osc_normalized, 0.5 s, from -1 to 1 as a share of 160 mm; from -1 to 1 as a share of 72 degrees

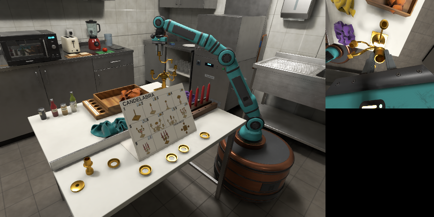R 812 317 337, -1 0 -100, 97 22 -1, 28. Base. Camera -102 1548 663, 51 -72 -47, -81 -59 2

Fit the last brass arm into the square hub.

[0.498, -0.385, -0.395, -0.001, -0.001, -0.267, 1.00, 0.000, 0.000, 0.000]
